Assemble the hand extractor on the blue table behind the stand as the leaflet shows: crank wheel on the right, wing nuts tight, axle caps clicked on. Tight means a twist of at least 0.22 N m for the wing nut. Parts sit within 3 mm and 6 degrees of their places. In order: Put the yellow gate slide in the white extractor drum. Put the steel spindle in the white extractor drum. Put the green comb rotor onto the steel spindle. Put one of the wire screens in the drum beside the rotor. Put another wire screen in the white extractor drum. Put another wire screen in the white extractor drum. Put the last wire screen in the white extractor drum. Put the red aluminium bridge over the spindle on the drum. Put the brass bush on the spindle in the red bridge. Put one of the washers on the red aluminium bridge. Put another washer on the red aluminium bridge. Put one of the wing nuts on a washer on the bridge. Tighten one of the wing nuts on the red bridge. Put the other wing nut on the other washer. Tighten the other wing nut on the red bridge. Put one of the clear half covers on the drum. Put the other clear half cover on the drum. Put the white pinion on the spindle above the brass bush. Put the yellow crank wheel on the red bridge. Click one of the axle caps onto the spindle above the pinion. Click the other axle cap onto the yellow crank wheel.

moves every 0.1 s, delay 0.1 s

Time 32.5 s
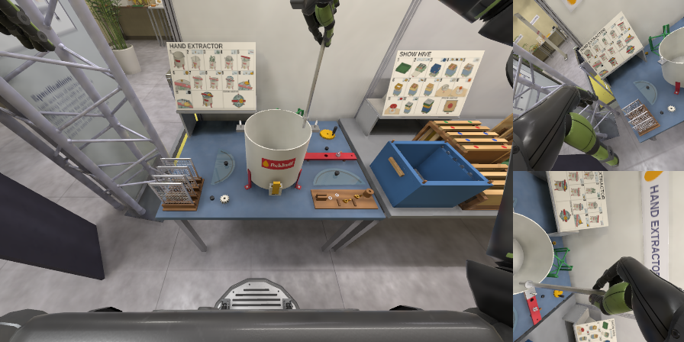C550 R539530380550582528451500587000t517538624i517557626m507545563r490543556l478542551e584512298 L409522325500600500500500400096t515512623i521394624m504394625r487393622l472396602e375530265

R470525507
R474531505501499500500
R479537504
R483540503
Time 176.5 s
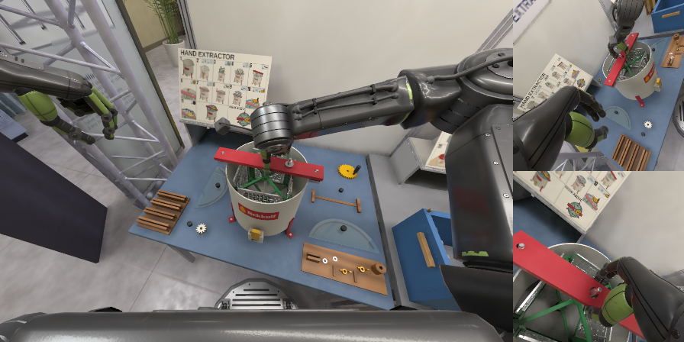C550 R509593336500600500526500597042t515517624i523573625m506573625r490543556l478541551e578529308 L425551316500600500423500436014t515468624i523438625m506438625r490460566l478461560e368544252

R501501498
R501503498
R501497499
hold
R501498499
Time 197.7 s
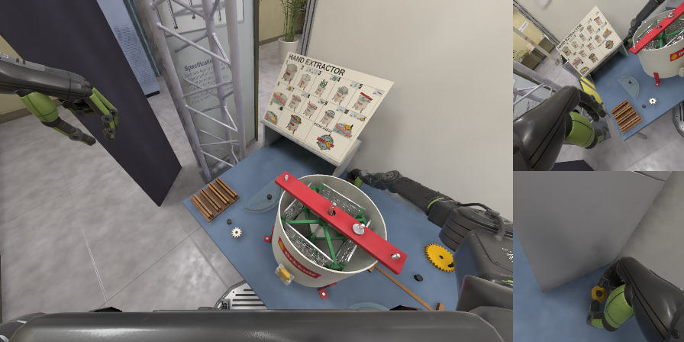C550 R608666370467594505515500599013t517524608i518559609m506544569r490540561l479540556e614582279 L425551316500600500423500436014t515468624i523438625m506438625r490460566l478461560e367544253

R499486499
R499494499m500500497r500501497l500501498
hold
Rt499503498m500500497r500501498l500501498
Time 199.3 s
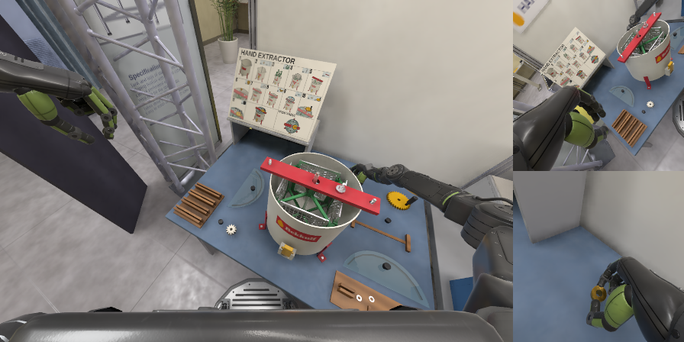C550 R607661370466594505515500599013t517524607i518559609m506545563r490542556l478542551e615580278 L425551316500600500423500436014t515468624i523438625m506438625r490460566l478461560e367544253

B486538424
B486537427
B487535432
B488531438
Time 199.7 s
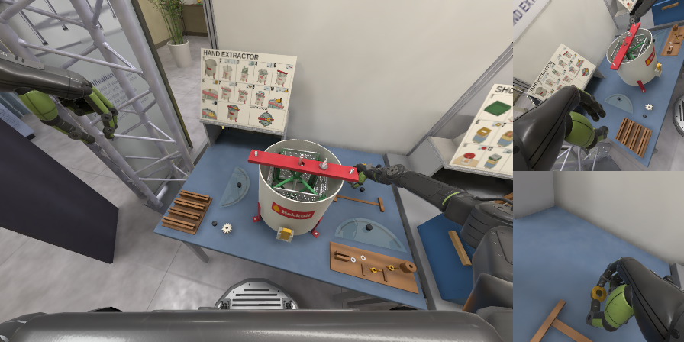C550 R608661371466594505515500599013t517524607i518559609m506545563r490542556l478542551e615580275 L425551316500600500423500436014t515468624i523438625m506438625r490460566l478461560e366544256

B489527445
B491523453
B493518463
Rt498503499r499501499 B495513474
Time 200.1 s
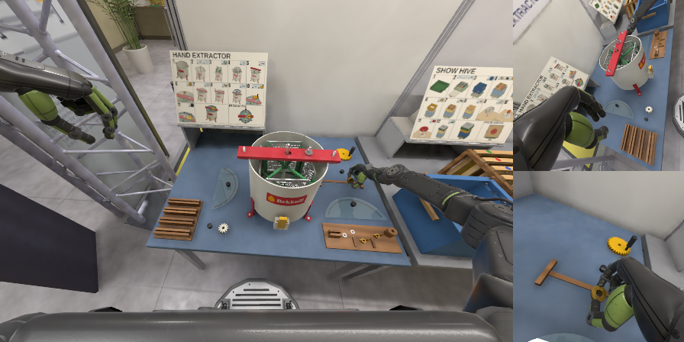C550 R608661371466594505515500599013t517524607i518559609m506545563r490542556l478542551e616580279 L425551316500600500423500436014t515468624i523438625m506438625r490460566l478461560e368544253

B497508486
hold
hold
hold
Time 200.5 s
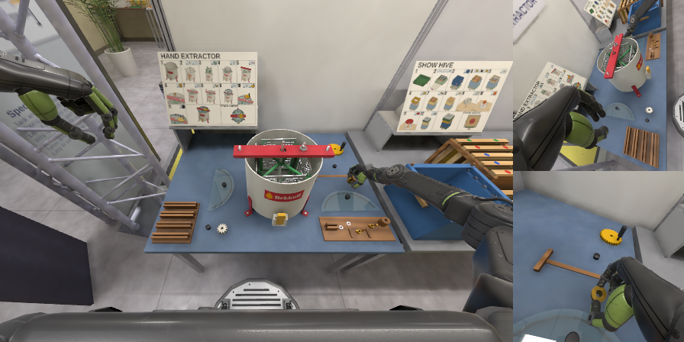C550 R608661371467594505515500599014t516524608i518559609m506545563r490543556l478542551e616580278 L425551316500600500423500436014t515468624i523438625m506438625r490460566l478461560e368544253

hold
hold
hold
hold
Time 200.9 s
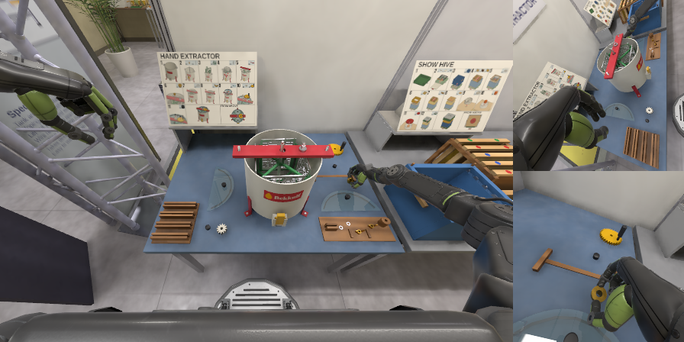C550 R608661370466594505515500599014t516524608i518559609m506545563r490543556l478542551e615580278 L425551316500600500423500436014t515468624i523438625m506438625r490460566l478461560e367544253

hold
hold
R500483499500499500500
R500467499500497500500
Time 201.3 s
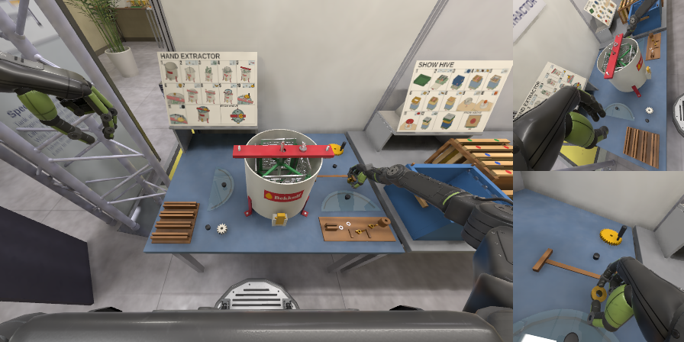C550 R607661370466594505515500599014t516524608i518559609m506545563r490543556l478542551e615580278 L425551316500600500423500436014t515468624i523438625m506438625r490460566l478461560e367544253

R500455499500496500500
R497451499500496500500
R494449499500496500500
R490450498500496500500e510475492
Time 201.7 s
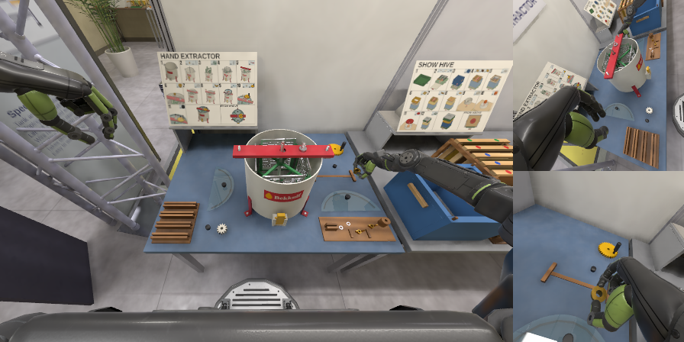C550 R606638370466594503508500600014t516524608i518559609m506545563r490543556l478542551e622567273 L425551316500600500423500436014t515468624i523438625m506438625r490460566l478461560e367544253

R486451497500495501500e508476492
R482452496499495501500
R477454495499496500500
R472457495500496500500
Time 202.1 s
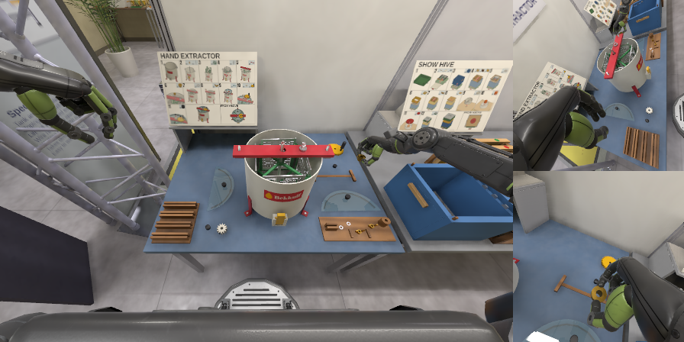C550 R600620369466594501502500600014t516524608i518559609m506545563r490543556l478542551e625559271 L425551316500600500423500436014t515468624i523438625m506438625r490460566l478461560e367544253

R468461494500495501500
R465464493500495501500
R461467493500495500500
R458471492500496500500e498490506
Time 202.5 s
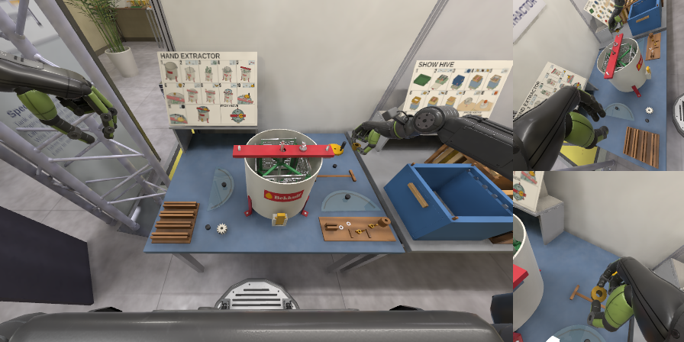C550 R583602366466594498494500600014t516524608i518559609m506545563r490543556l478542551e626553270 L425551316500600500423500436014t515468624i523438625m506438625r490460566l478461560e367544253

R456474491500496501500e495488508
R455476491500495501500
R454478491500495500500
R455478491500496500500
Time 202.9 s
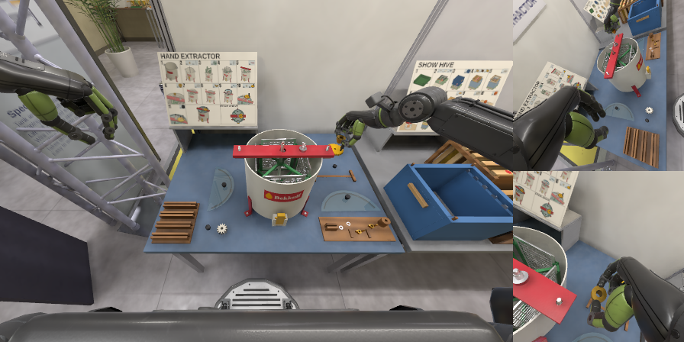C550 R564592362466594496488500599014t516524608i518559609m506545563r490543556l478542551e623549274 L425551316500600500423500436014t515468624i523438625m506438625r490460566l478461560e367544253

R454478491500496501500
R454479491500495501500
R455479491500495500500e485488520
R455479490500495500500e483485520
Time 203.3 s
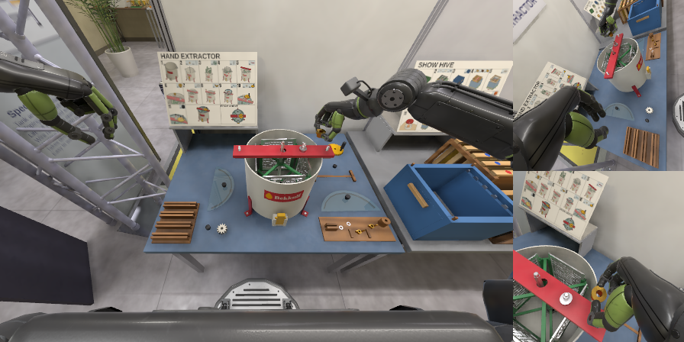C550 R543583358467594493481500598014t516524608i518559609m506545563r490543556l478542551e618545282 L425551316500600500423500436014t515468624i523438625m506438625r490460566l478461560e367544253

R454480490500495501500
R457486491500496501500
R470500493500497500500
R486514496
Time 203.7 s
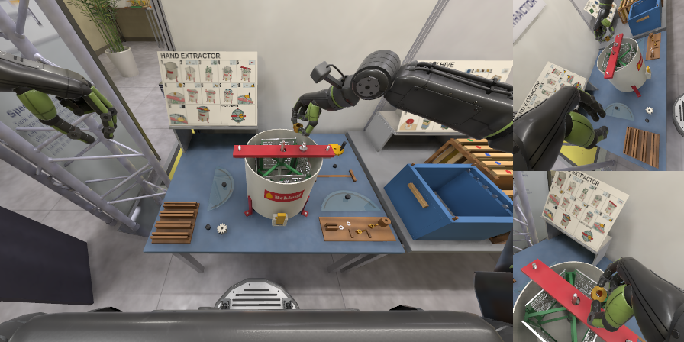C550 R527577355467594491475500597014t516524608i518559609m506545563r490543556l478542551e612541289 L425551316500600500423500436014t515468624i523438625m506438625r490460566l478461560e368544253

R496513498
hold
hold
hold
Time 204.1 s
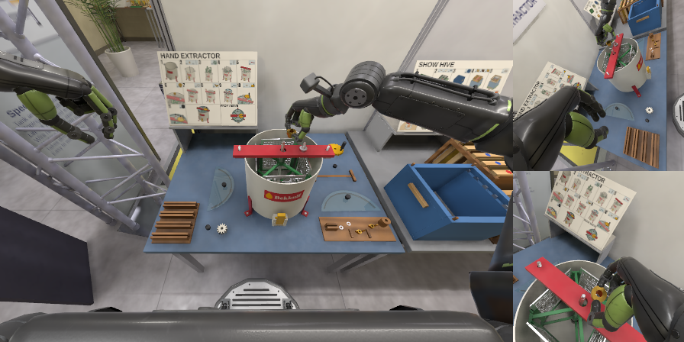C550 R524582354467594491475500597014t516524608i518559609m506545563r490543556l478542551e610542291 L425551316500600500423500436014t515468624i523438625m506438625r490460566l478461560e368544253

R501499499t500503497
hold
R502500499
hold
R502499499
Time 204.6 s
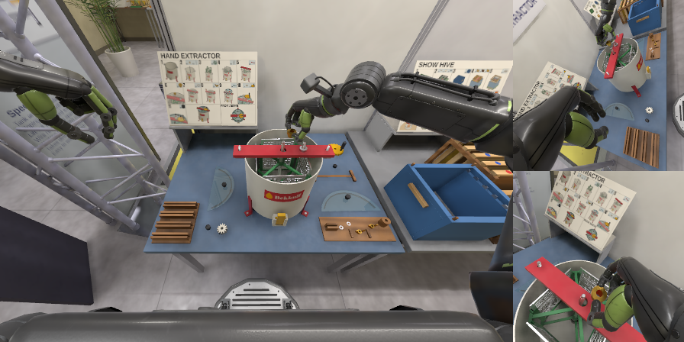C550 R525582354467594491475500597013t516524607i518559609m506545563r490543556l478542551e611542291 L425551316500600500423500436014t515468624i523438625m506438625r490460566l478461560e368544253

hold
R501499499
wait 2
R499499498501500500500
R498499498
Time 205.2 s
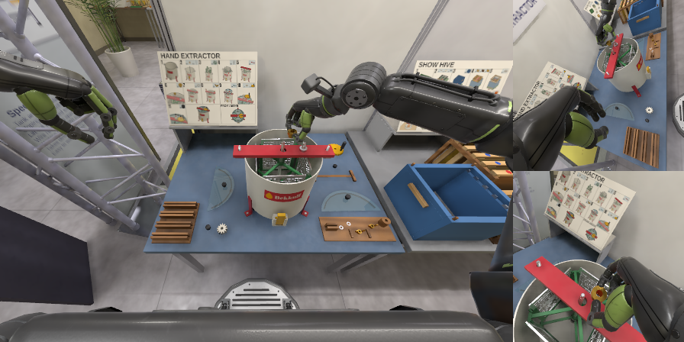C550 R525582354467594491475500597013t516524607i518559609m506545563r490543556l478542551e611543291 L425551316500600500423500436014t515468624i523438625m506438625r490460566l478461560e368544253

R497500497
R496500497501500500500
R495500497
R495500497501500499500
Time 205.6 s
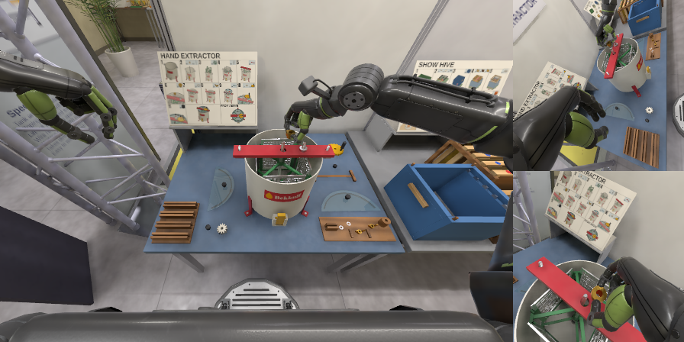C550 R523582353467594492475499597013t516524607i518559609m506545563r490543556l478542551e610543291 L425551316500600500423500436014t515468624i523438625m506438625r490460566l478461560e368544253

R496500496
R496500496501500500500
R496500497
R496500497501500500500
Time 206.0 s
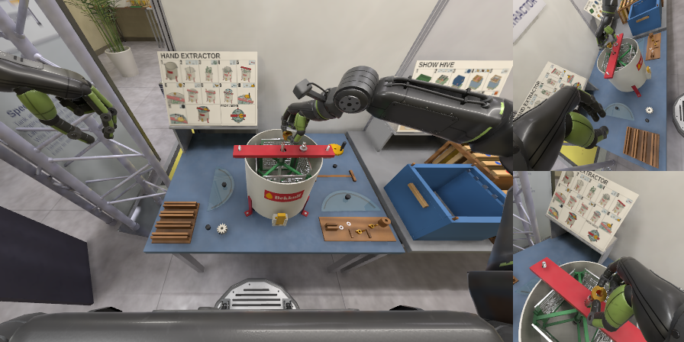C550 R521583353468594493475498597013t516524607i518559609m506545563r490543556l478542551e609542292 L425551316500600500423500436014t515468624i523438625m506438625r490460566l478461560e368544253

R496499497
R497499498e499497501
R499500498501500500500e498496501
R500501498
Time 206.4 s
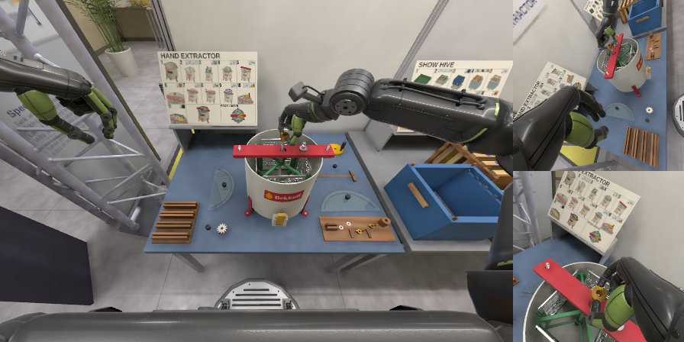C550 R519584352468595494475497597013t516524607i518559609m506545563r490543556l478542551e608542293 L425551316500600500423500436014t515468624i523438625m506438625r490460566l478461560e368544253

R501502499
R502502499
R502502499
R501503499
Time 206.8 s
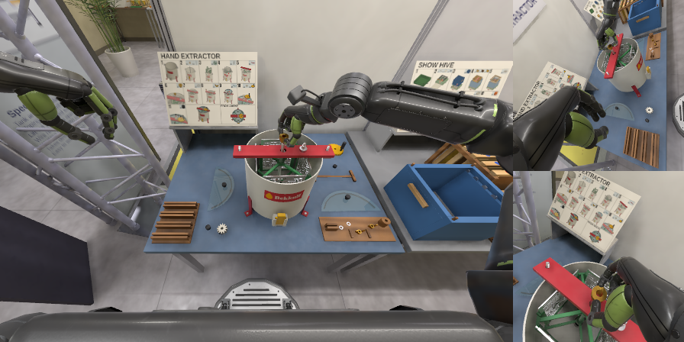C550 R519585352468595495475497597013t516524607i518559609m506545563r490543556l478542551e609542293 L425551316500600500423500436014t515468624i523438625m506438625r490460566l478461560e368544253

R500503499
R500503499
R501503498
R501502498
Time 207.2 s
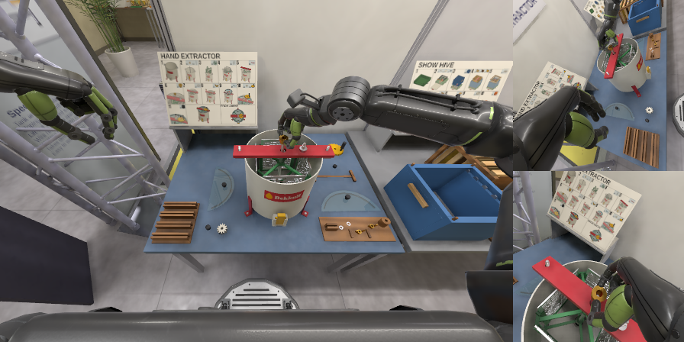C550 R519587352468595495475497597013t516524607i518559609m506545563r490543556l478542551e609543293 L425551316500600500423500436014t515468624i523438625m506438625r490460566l478461560e368544253

R501501499
R501501499
R501502499
R501503499
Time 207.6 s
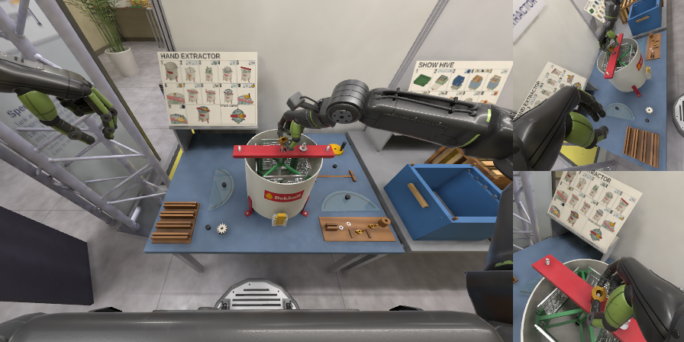C550 R519588352468595495475497597013t516524607i518559609m506545563r490543556l478542551e609544293 L425551316500600500423500436014t515468624i523438625m506438625r490460566l478461560e368544253

R501502499
hold
hold
hold
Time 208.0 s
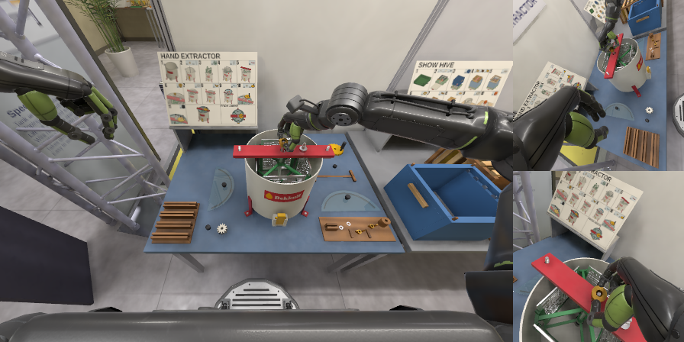C550 R519589352468595495475497597013t516524607i518559609m506545563r490543556l478542551e609544293 L425551316500600500423500436014t515468624i523438625m506438625r490460566l478461560e368544253

hold
hold
hold
hold
R501503499
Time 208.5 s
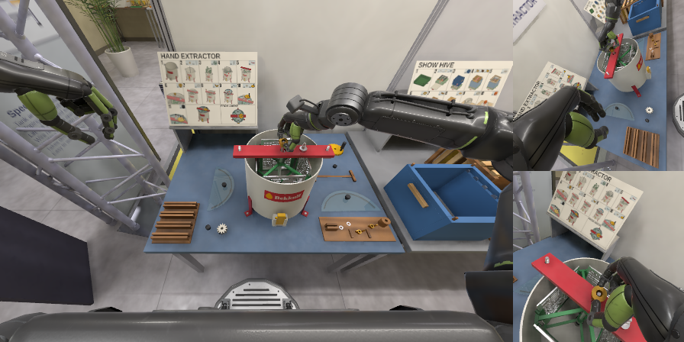C550 R519589352468595495475497597013t516524607i518559609m506545563r490543556l478542551e609544293 L425551316500600500423500436014t515468624i523438625m506438625r490460566l478461560e368544253

R502507500
R503508500
R503507500
R502504499
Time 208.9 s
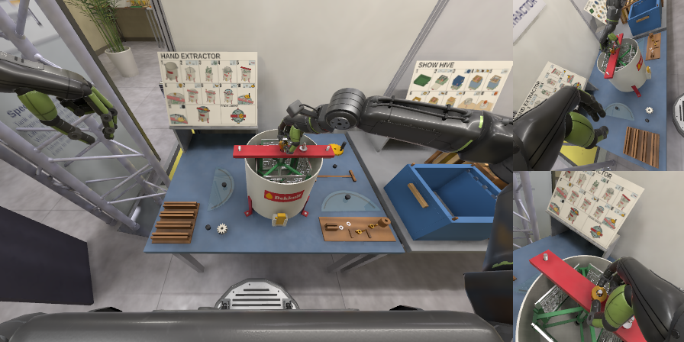C550 R520592352468595495475497597013t516524607i518559609m506545563r490543556l478542551e609546293 L425551316500600500423500436014t515468624i523438625m506438625r490460566l478461560e368544253

hold
R501499499
hold
hold
R501502499
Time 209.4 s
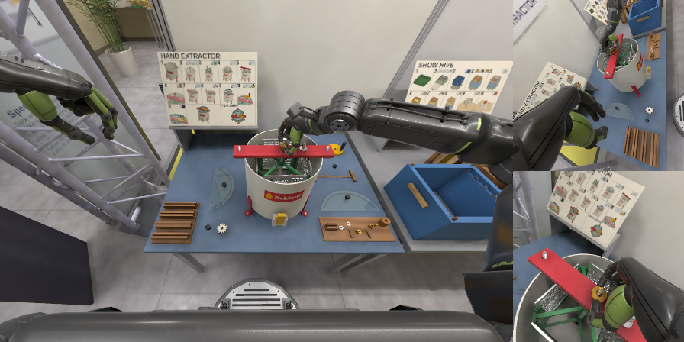C550 R520593352468595495475497597013t516524607i518559609m506545563r490543556l478542551e609546293 L425551316500600500423500436014t515468624i523438625m506438625r490460566l478461560e368544253

R501504499
R501505499
R501503499
hold
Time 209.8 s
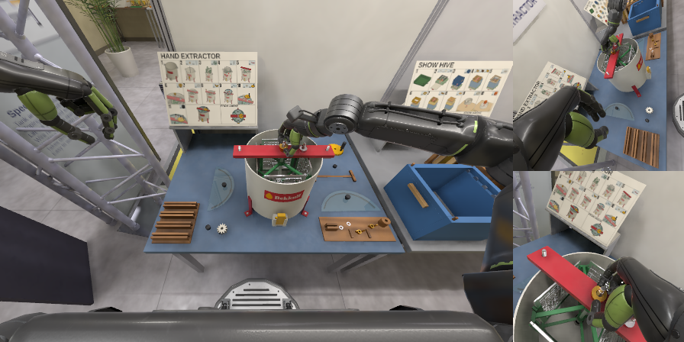C550 R520595352468595495475497597013t516524607i518559609m506545563r490543556l478542551e609547293 L425551316500600500423500436014t515468624i523438625m506438625r490460566l478461560e368544253

R500500499
hold
R501500498
hold
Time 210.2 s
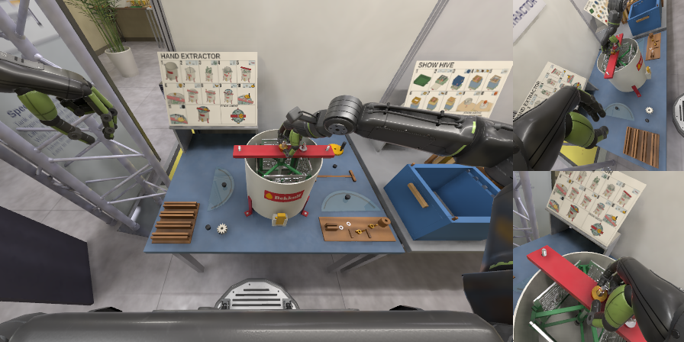C550 R520595352468595495475497597013t516524606i518559609m506545563r490543556l478542551e609548293 L425551316500600500423500436014t515468624i523438625m506438625r490460566l478461560e368544253

R502500499
hold
R502500500
R501500500
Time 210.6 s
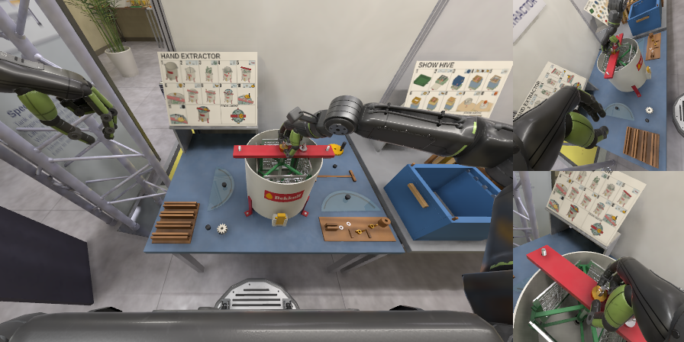C550 R520595353468595495475497597013t517524606i518559609m506545563r490543556l478542551e609548293 L425551316500600500423500436014t515468624i523438625m506438625r490460566l478461560e368544253

R500500500
hold
R499499499
R499499498
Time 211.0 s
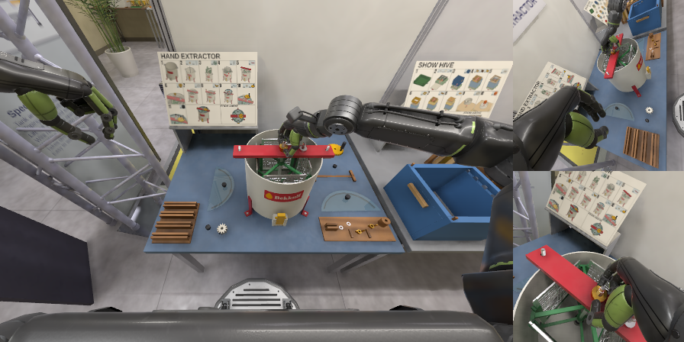C550 R520595353468595495475497597013t517524606i519559609m506545563r490543556l478542551e609548293 L425551316500600500423500436014t515468624i523438625m506438625r490460566l478461560e368544253

R500500497
R501500497
R502499497
R502499498t500502499
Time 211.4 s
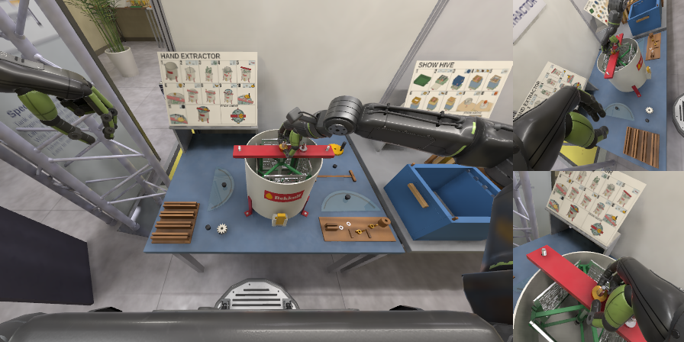C550 R520595352468595495475497597013t516524606i518559609m506545563r490543556l478542551e609548293 L425551316500600500423500436014t515468624i523438625m506438625r490460566l478461560e368544253

R502500500
R501500500
R500499499
hold
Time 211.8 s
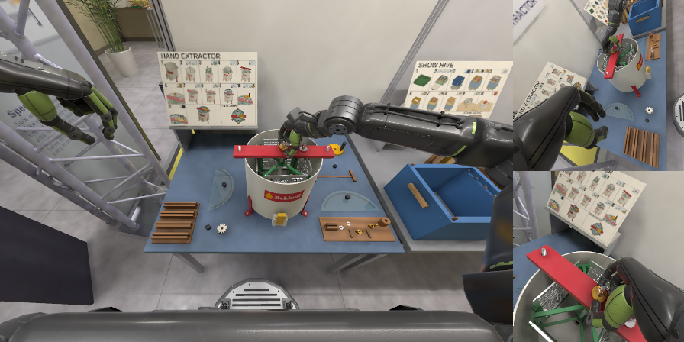C550 R520595353468595495475497597014t517524607i519559609m506545563r490543556l478542551e609548293 L425551316500600500423500436014t515468624i523438625m506438625r490460566l478461560e368544253

hold
Rt500501500i501495498
Rt500501500i500499500
Rt500498500i500502500
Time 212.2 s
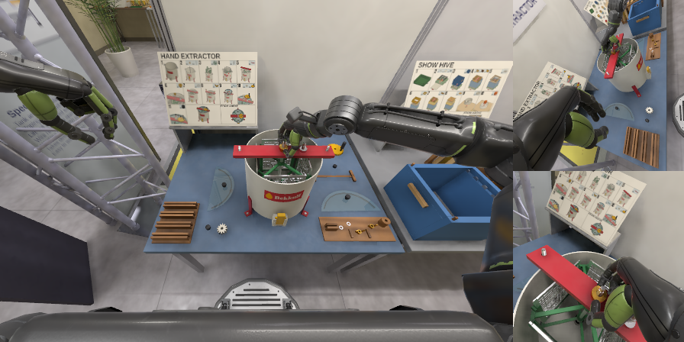C550 R520595352468595495475497597014t517523607i519559609m506545563r490543556l478542551e609548293 L425551316500600500423500436014t515468624i523438625m506438625r490460566l478461560e368544253

Rt499496499i499504499
Rt500496500i500503499
Rt500498500
Rt500503500i499506500m500499504r500499502l500500502
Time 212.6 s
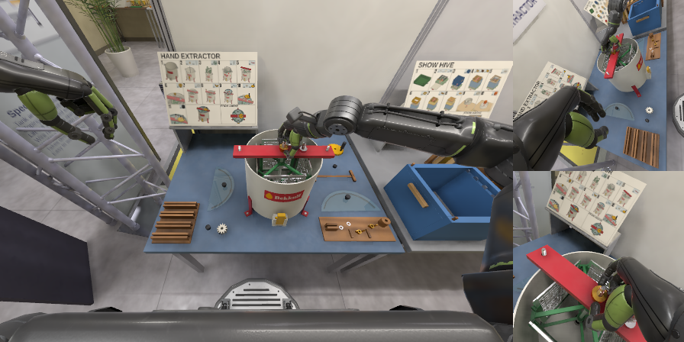C550 R520595352468595495475497597020t517519607i518563608m506545563r490543556l478542551e609548293 L425551316500600500423500436014t515468624i523438625m506438625r490460566l478461560e368544253

R501499499t501506500i499505500m500500506r500498506l501498505
R501498499m500500506r500499504l501497506
R501497499t501504500m500500505
R501496499t500503499m500499504r500500502
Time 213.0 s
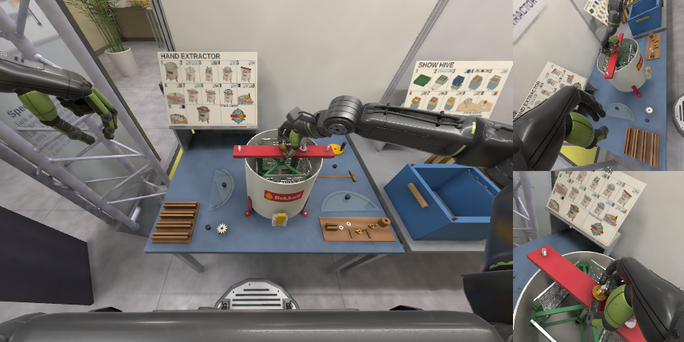C550 R520595352468595495475497597018t517524607i517568608m506544569r490541560l478540556e609548293 L425551316500600500423500436014t515468624i523438625m506438625r490460566l478461560e368544253

Rl500500502
Rr500500502
Rt500502499r500500502
hold
R501500500t500501500i500494500m500500502r500499503l501500501
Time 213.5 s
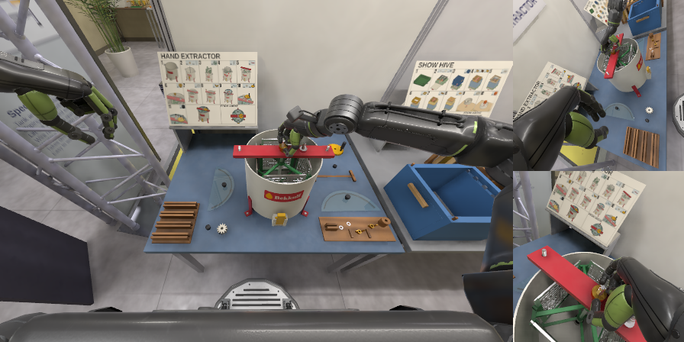C550 R520595352468595495475497597016t517525606i517568608m506543573r490541564l478539559e609548293 L425551316500600500423500436014t515468624i523438625m506438625r490460566l478461560e368544253

R501501500t500499500
R500502499i501494499
R500501499i501494499
Rt500503500i500498499
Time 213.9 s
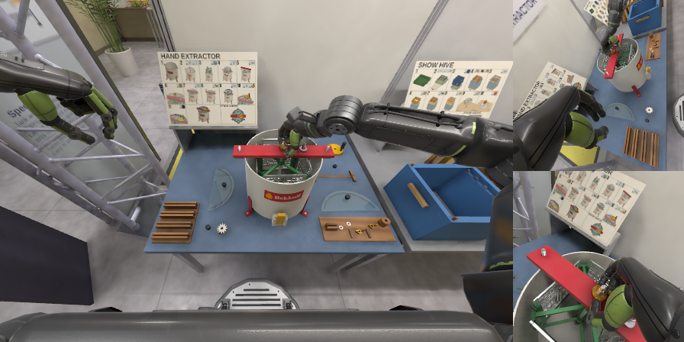C550 R520595353468595495475497597014t517524606i518563608m506543574r490540566l479539559e609548293 L425551316500600500423500436014t515468624i523438625m506438625r490460566l478461560e368544253

Rt500506499i500497499m500500498r500500498l500500498
Rt501508497i501495497m500500497r500500497
Rm500500497l501500497
Rt500505498m500500497r500500497
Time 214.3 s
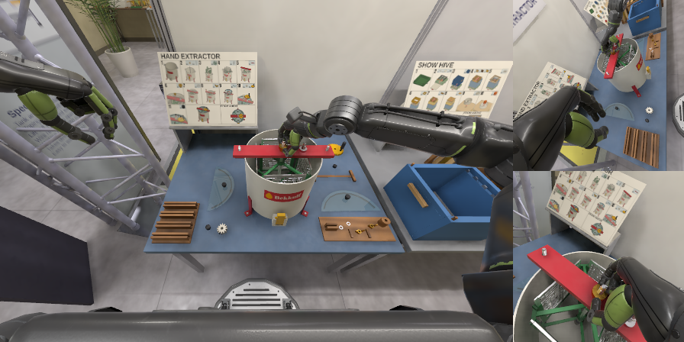C550 R520595352468595495475497597011t518528606i518563608m506543572r490540563l479539557e609548293 L425551316500600500423500436014t515468624i523438625m506438625r490460566l478461560e368544253

Rm500500497r500500497l501501498
Rm500500497l500500498
Rm500500497r500500497l500500498
hold
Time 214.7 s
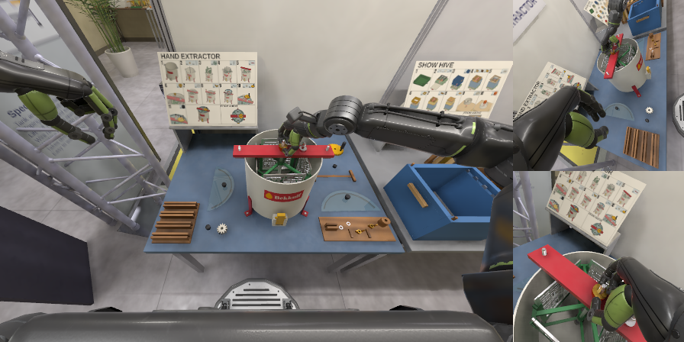C550 R520595352468595495475497597011t518528607i518563608m506543568r490540561l479540555e609548293 L425551316500600500423500436014t515468624i523438625m506438625r490460566l478461560e368544253

R500496500m500500497r500501497l500501498
R500492500
R500492500m500500497l500501498
hold
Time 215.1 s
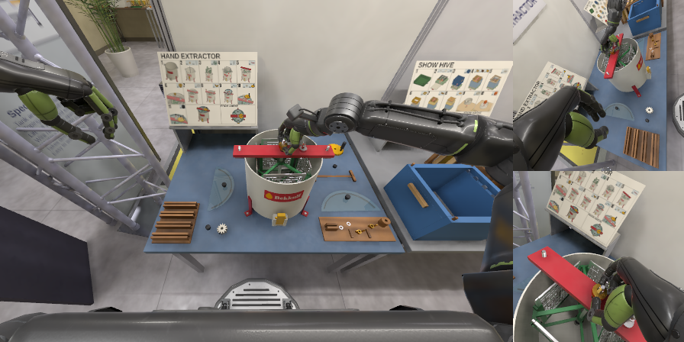C550 R520593353468595495475497597011t518528607i518564608m506544565r490541557l478541552e609547293 L425551316500600500423500436014t515468624i523438625m506438625r490460566l478461560e368544253

Rm500501498r500501499l500501499
hold
hold
Rm500501500r500502499
R502500497
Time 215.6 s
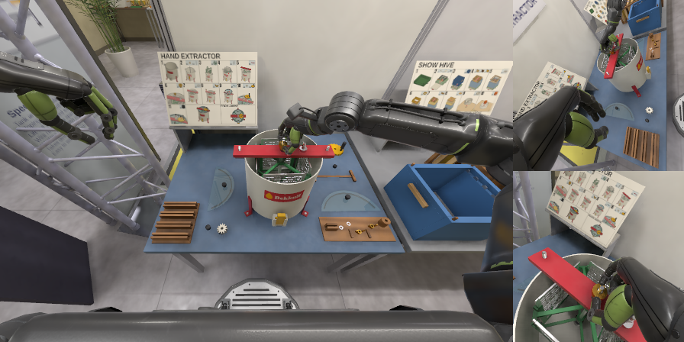C550 R520593352468595495475497597011t518528607i518564608m506545563r490542556l478542551e609547293 L425551316500600500423500436014t515468624i523438625m506438625r490460566l478461560e368544253

R502502496
R502503497
R502503499
R501502499
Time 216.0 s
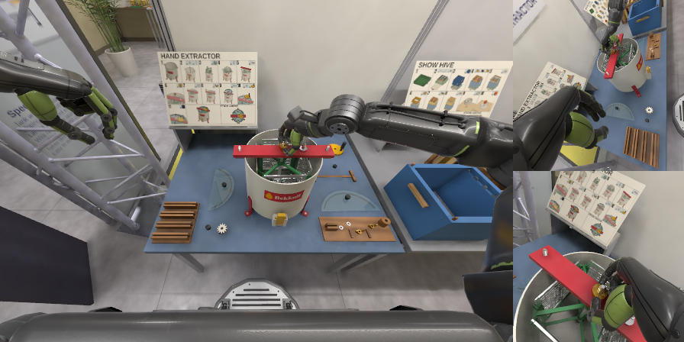C550 R520595352468595495475497597012t518528607i518564608m506545563r490543556l478542551e610548292 L425551316500600500423500436014t515468624i523438625m506438625r490460566l478461560e368544253

R500501499
hold
R501500498
hold
